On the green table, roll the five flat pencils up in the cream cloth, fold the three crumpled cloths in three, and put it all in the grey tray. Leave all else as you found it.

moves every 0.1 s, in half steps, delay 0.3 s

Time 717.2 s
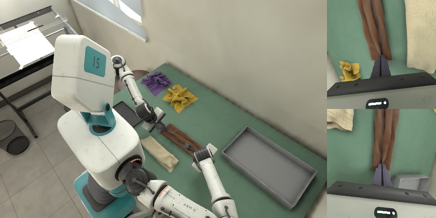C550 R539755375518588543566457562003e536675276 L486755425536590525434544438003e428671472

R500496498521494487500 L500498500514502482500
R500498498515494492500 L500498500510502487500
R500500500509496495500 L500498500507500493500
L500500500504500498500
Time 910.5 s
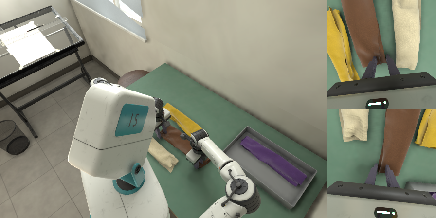C550 R529757370504600503572495569028e549663301 L481758417503600503428504431035e409679439

hold
L500502500
R500502500500500500497 L500502500500500500496
R500502500500500500496
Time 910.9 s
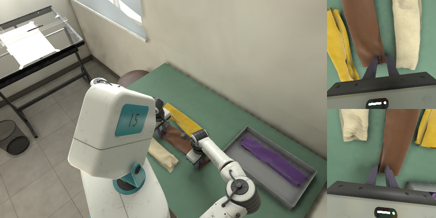C550 R529757370503600503572495569026e549664301 L481758418503600503428505431031e409679439

L500502500
R500504500498500500497 L500502500498500500496
hold
L500502502500500500497
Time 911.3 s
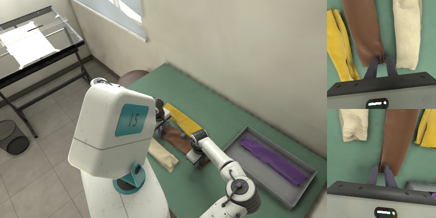C550 R529757370503600504572495569022e549663301 L481758418503600504428505431027e409679439

hold
hold
R500502500500500502497 L500504500498500500497
R500502500500500502496
